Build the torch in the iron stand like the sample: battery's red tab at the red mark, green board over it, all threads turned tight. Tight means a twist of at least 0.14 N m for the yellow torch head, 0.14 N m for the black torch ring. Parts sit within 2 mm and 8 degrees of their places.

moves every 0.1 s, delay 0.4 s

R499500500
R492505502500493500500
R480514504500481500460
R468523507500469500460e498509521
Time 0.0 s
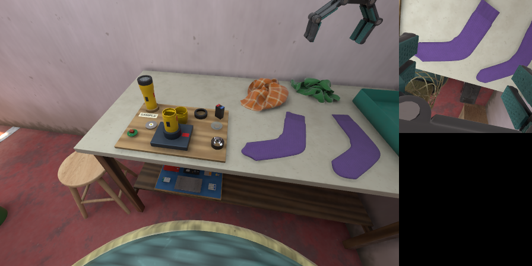C545 R592538376501600500599499486112e645493269

R459530510500460500460e497513529
R455534511500455500471e494514533
R454534511501455501500e492514534
R453533510501455501500e490515535
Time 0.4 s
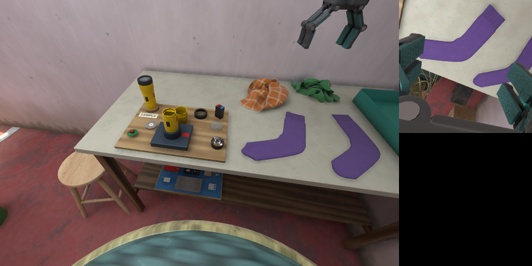C545 R586542377501600500600499506091e645493271

R453533510500454501500e488516537
R453535510500454500500e485517538
R453535511501454500500e484518538
R453534510501454501500e482520538
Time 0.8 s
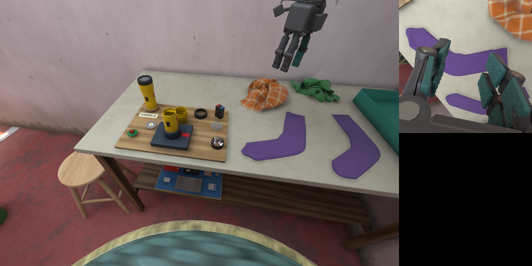C545 R569555381501600500580500560050e642499285

R454534510500454501500e480521538
R455535510500454501500e478523538
R456536510500455501500e478524536
R463533509501461501500e481523531
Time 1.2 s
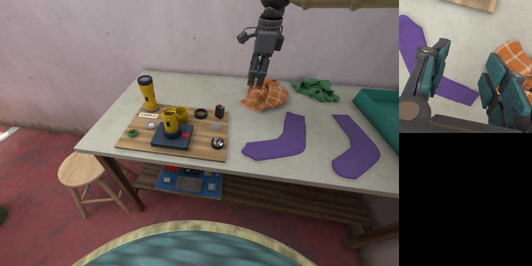C545 R547572386501600500515500599050e635506302

R475528506501470501500e487520522
R487518503501482500500e494513512
R495507501501493500500
hold
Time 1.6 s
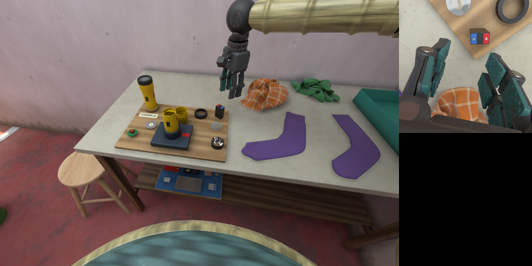C545 R528587390500600499449501586050e626515318

hold
R500502500500500500494
R499512500
R498522499
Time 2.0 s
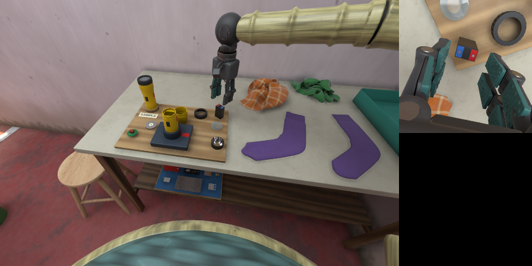C545 R522593391500600500431500572050e622521325

R499524499
R499519499e502510504
R499509499e502507503
R500502500e501502501
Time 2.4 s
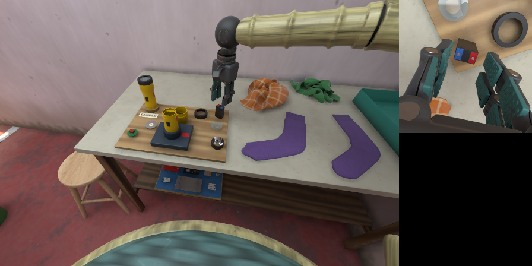C545 R522597391500600500431500572044e622522325

Re500500500
R500500500500500500485
hold
hold
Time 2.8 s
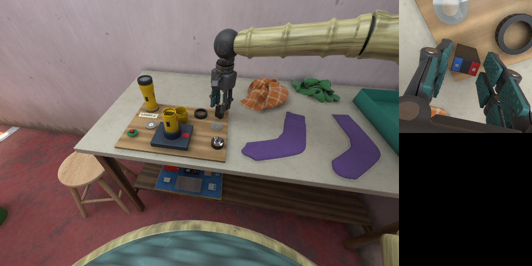C545 R522604391500600500431500572044e622526327

hold
hold
R500500500500500500494
hold
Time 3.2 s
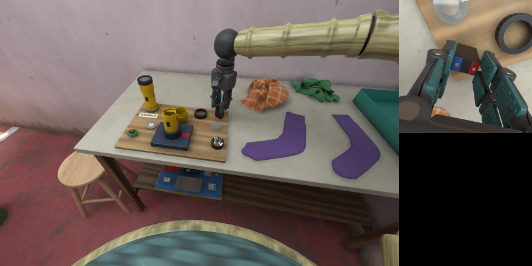C545 R522603391500600500431500572033e622525327

hold
R498486499500513500500
R495472497500527500500
R487462491500537500500e488470490
R479461486500543500500e483467490
R473465483500545500500e477463489
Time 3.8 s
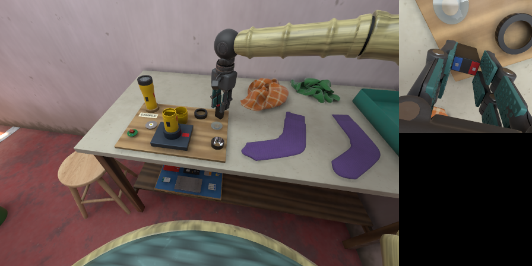C545 R522604391500600500431500572033e622525327

R469469480499545500500e473462489
R466474478499545500500e470462488
R464477478500545500500e467462486
R463479477500546500500e465462484
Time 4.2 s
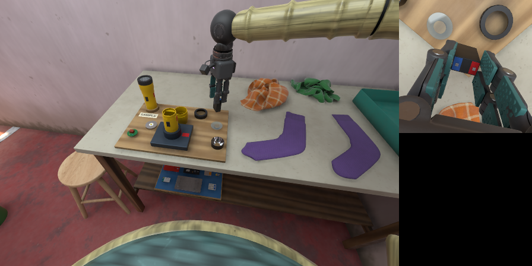C545 R517589388500600501476499597033e617513323

R463479476500546501500e463463482
R464479476499546501500e461463479
R464480476499546500500e458464476
R462482476500545500500e456466474
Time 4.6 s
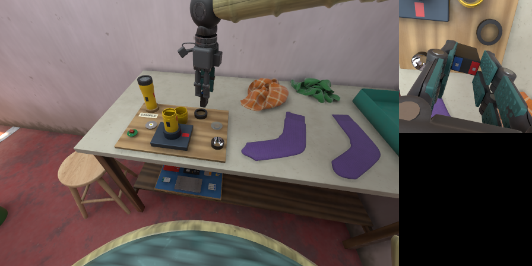C545 R503578379500600500544499590033e603496317

R463487476500544500500e456468473
R472497481500536501500e463477478
R482505488500527501500e472485485
R491506495499515501500e486494493
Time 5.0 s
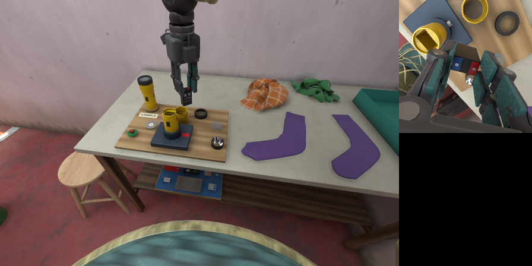C545 R487569368500600500591500541033e586480308

Re496499499
R500500500500500500500
hold
R500501499
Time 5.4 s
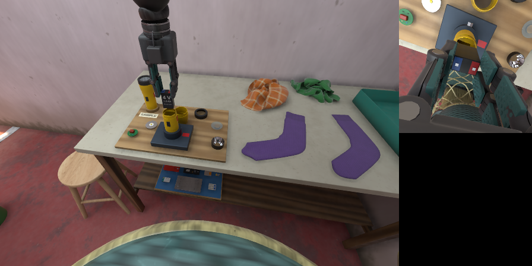C545 R475567360500600500599500487033e570469299

R502507500
R504513500
R503514500
R501512500e501504506
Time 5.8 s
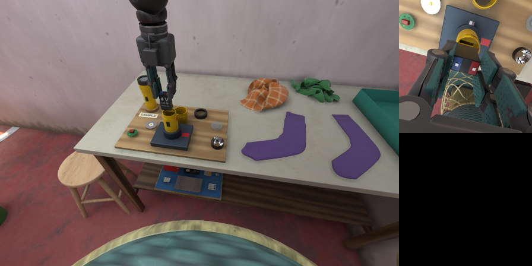C545 R474568360500600500599500483033e568469298

R500509500
R500507500
R500504500
hold
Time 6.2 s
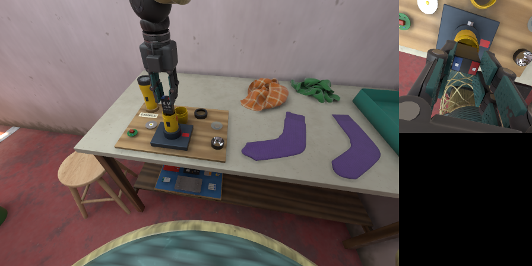C545 R475573360500600500599500483033e568469299

hold
R500509500
R500518500
R500520500
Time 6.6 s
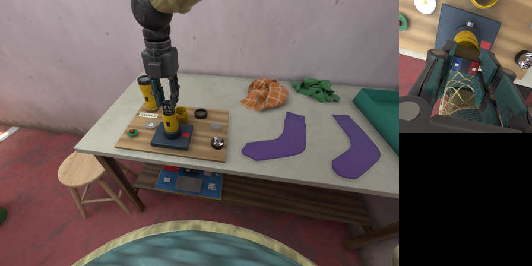C545 R475576360500600500599500483033e568470301

R500516500
R500509499
hold
R500500500
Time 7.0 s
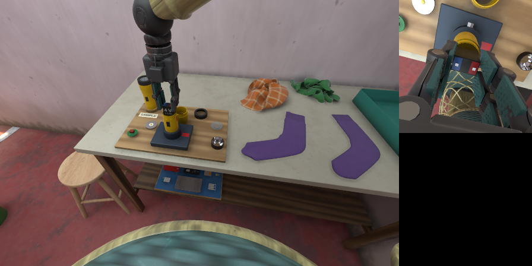C545 R475580360500600500599500483033e567471302

hold
R500500500500500500510
R500500500500500500506
hold
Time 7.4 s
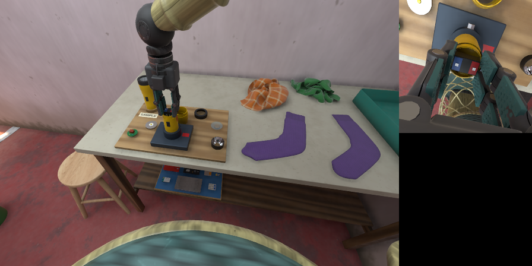C545 R475584360500600500599500483033e566472303

hold
hold
hold
R495490500500490500500e505504505
R487482501500480500500e507508510
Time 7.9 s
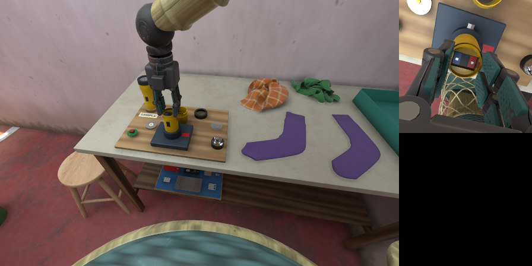C545 R475584360500600500599500483040e566472303

R472486503500471500500e496515520
R458497505500464500500e483522529
R450508505500460500500e474528535
R448515505501458500500e471532537
R450521504501458500500e469535536
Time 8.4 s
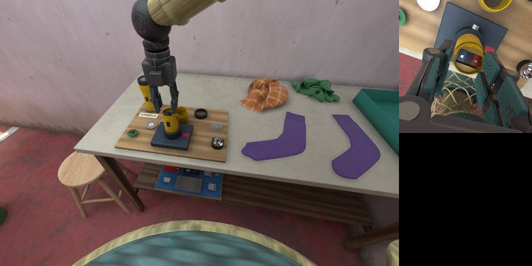C545 R472580360500600500600500498040e567473305

R453527504500458501500e469538534
R461534504500458501500e474539532
R470539503501460501500e479539529
R482536501501468501500e488532523
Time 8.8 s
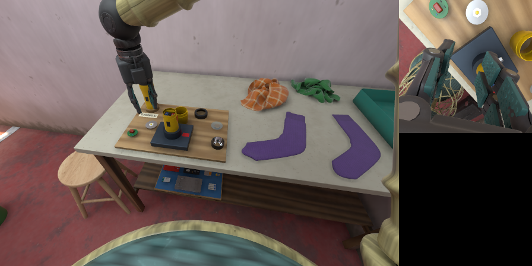C545 R453582362501600500585499553040e558485320

R492528500500477500500e496523515
R498515500500488500500e499512508
hold
hold
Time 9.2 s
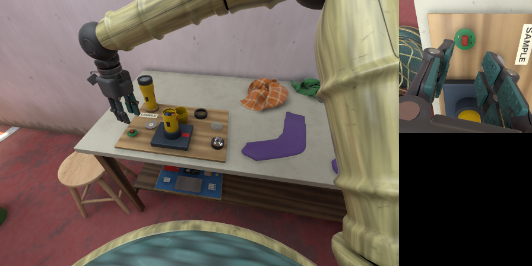C545 R435596364500600500537500593040e546502333

hold
R501511499500500500482
R501521499500501500500
R500521500
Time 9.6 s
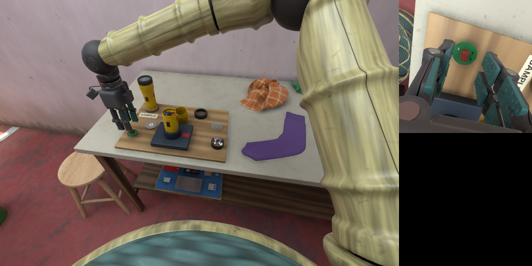C545 R433604364500600500516500599040e544508338

R500514500e499507504
R500507499
hold
hold
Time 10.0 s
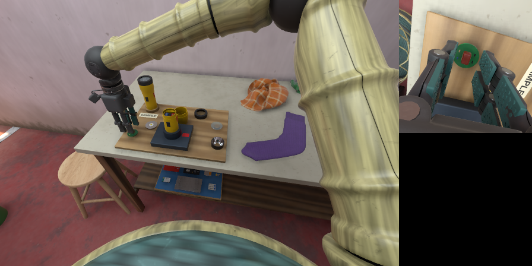C545 R433608364500600500517500599022e543509339

R500500500500500500487
R500500500
hold
hold
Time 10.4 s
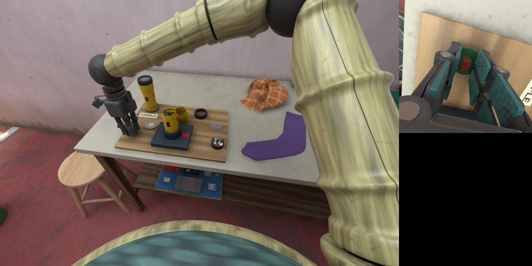C545 R433612364500600500517500599022e543511340

hold
R500500500500500500496
hold
hold
R503484500
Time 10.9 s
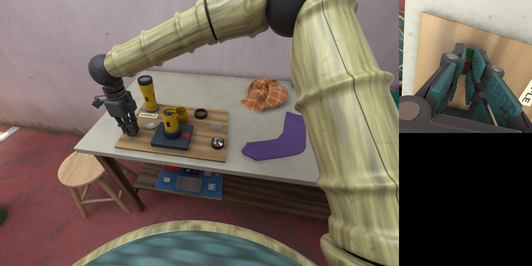C545 R433612364500600500517500599011e543511340

R508467499
R520454497e527479488
R534450496500499500500e540478486
R547452497e551477484
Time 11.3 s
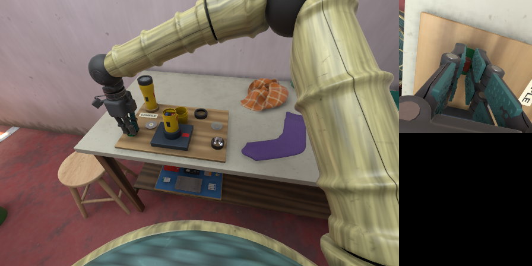C545 R433612364500600500517500599011e543511340

R554457495e556480482
R557462494e557483481
R556466495e555487479
R547476496e544492483
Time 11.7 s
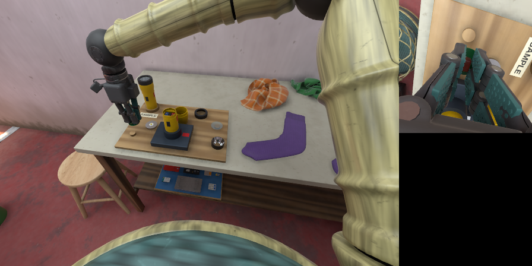C545 R442594363500600501517499599011e554502334

R533486497e531496488
R516494499
R505499499
hold
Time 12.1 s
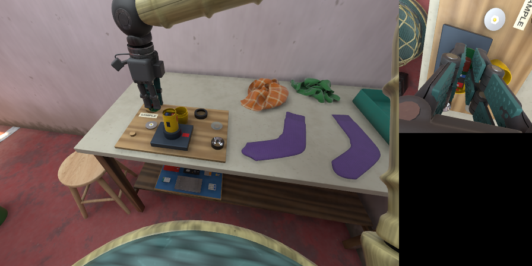C545 R466577361499600501517500599011e579495326

hold
R499510500
R498519500
R498522500
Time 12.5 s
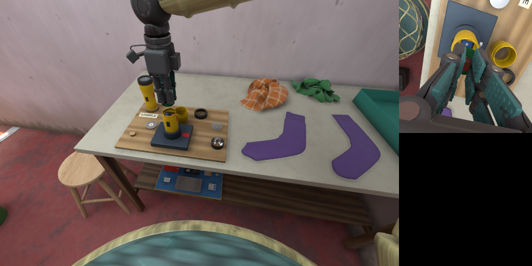C545 R475574360500600500516500599011e587493322

R500518500e500507506
R500513499e501507505
R500509500
hold
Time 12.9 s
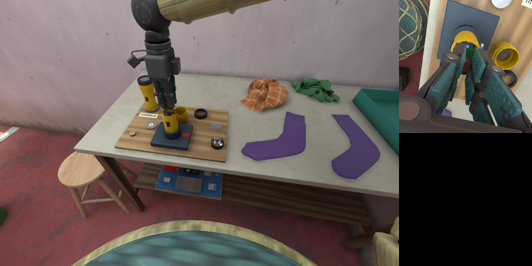C545 R474578360500600500517500599011e586494324

hold
hold
R500500500500500500512
hold
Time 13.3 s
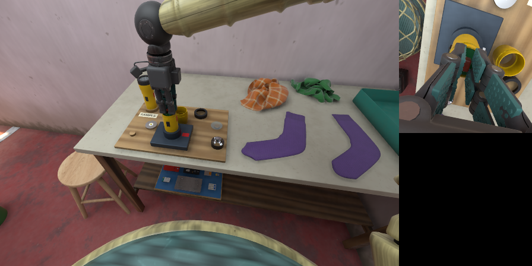C545 R474584360500600500516500599011e586497325

hold
hold
hold
hold
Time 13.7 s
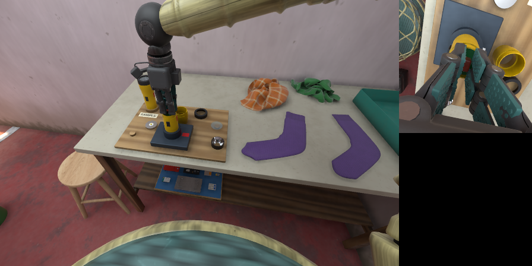C545 R474584360500600500516500599015e586497326

R500487502500489500500
R501475505500477500500
R504476515500472500500e510513508
R507487526500470500540e509521514
R509505536500464500540e508530520
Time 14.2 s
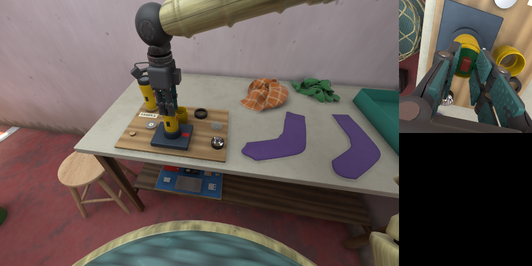C545 R474584360500600500514500599023e586497326

R510521540501459500540e507538524
R509533538501458500522e506542524
R508538532501459500500e505542522
R505535519500467500500
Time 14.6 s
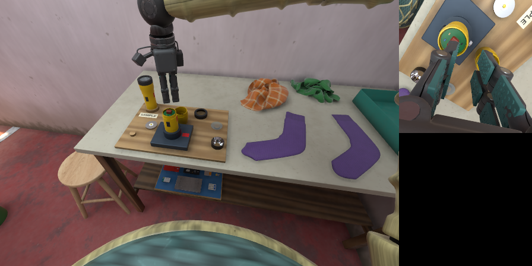C545 R476575366500600500477500597028e589502329

R502527508500476500500
R500515502501487500500
hold
hold
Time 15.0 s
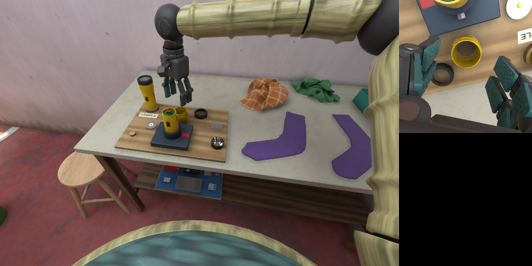C545 R480589383500600500421500561071e592519339

R500500500500500500500
R500500500
R500502500
R500513499e501508503
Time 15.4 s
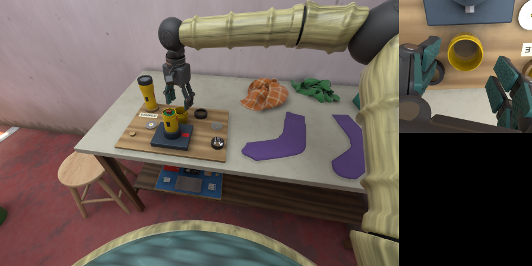C545 R481595384500600500412500547071e592525341

R500525499e501512505
R500528500e500513506
R499523500e500511505
R499513500
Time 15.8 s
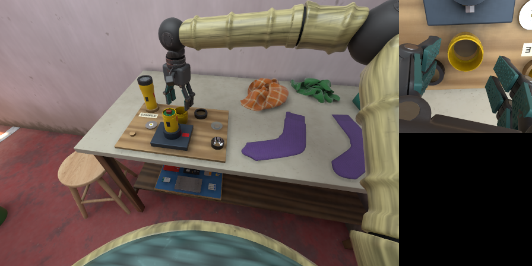C545 R481596385500600500412500547071e593525342

hold
hold
R500500499500500500482
hold
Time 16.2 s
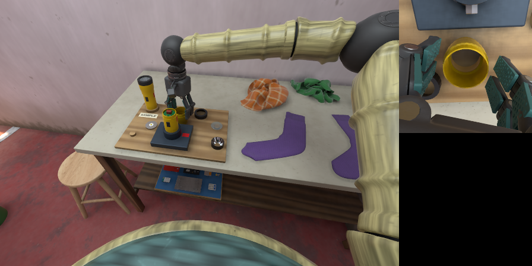C545 R481607384500600500412500547071e593531344

hold
hold
hold
R500499500500500500495
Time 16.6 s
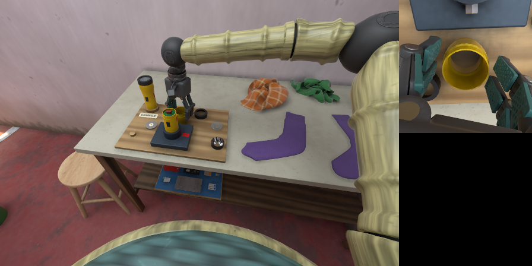C545 R481607384500600500412500547064e593531344

hold
hold
hold
R500486500501488500500
R500471500501474500500e502495497
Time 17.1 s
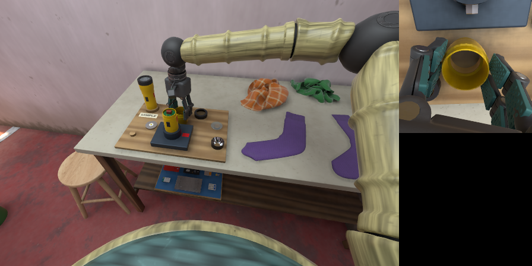C545 R481607384500600500412500547057e593531344

R500458499500464500500e503496497
R499453499500458500500e501496498
R498451496500456500500e500495498
R497452490500455500500e499493497
R495457481500455500500e498492497
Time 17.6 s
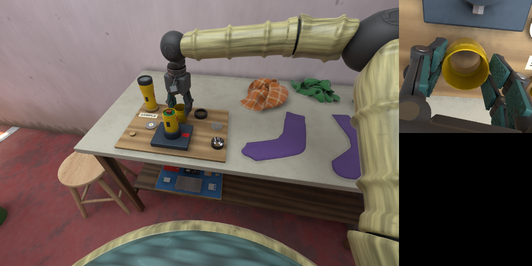C545 R481601384500600500404500530057e593530343

R493464472500455500500e497495499
R490475463500455499500e497499501
R488485458500456499500e495503503
R489495462499463500500e497507504
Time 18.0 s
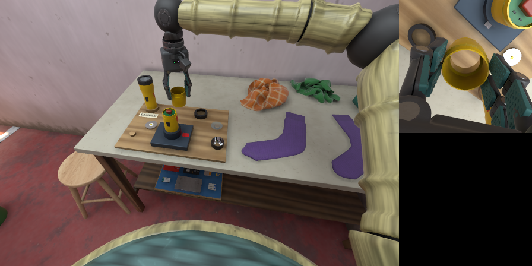C545 R480580382499600500406499465057e594527342

R492501471499472500500e498507504
R496502485499485500500
hold
hold
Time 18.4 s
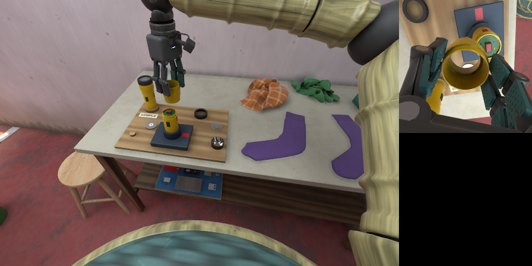C545 R476568367500600501449501414057e593526342

R500500500500500500500
R500501500
R501508501
R502516501
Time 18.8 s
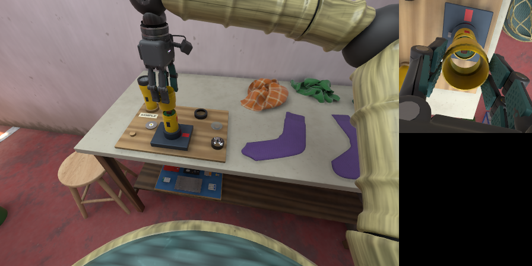C545 R474568359500600500473500404057e592528343

R502517501
R500513500
R500507499
Re500504501
